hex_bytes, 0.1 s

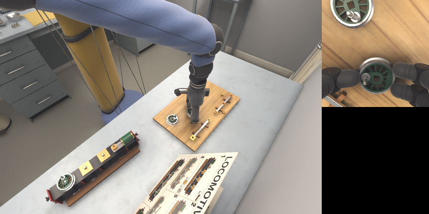R 124 606 435, 1 100 0, 5 0 100, 42, tips 0 -32 159, 15 32 160, -15 32 161. Camera 633, -3 79 61, 100 3 0

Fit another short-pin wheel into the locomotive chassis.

8008047C2800800800D26800800800800800800800800800
